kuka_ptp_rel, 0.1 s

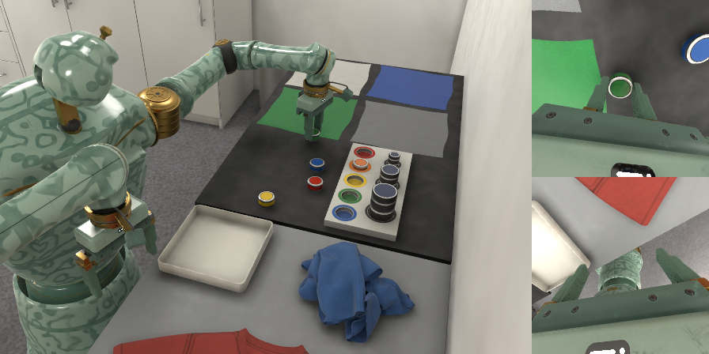R joints 141 35 -87 119 -100 117 -133, 451 -112 913, 0 0 -100, 0 -100 0, 110. L joints 105 105 -70 104 139 -125 44, 398 579 818, -1 0 -100, 0 -100 0, 37. Torso joints 82. Base. Camera 994 -426 1553, -48 63 -61, 80 60 0

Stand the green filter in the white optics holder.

L: PTP_REL {A1 -1.19, A2 -1.45, A3 3.13, A4 -0.79, A5 2.42, A6 -3.29, A7 3.02}
L: GRIP(34.3)
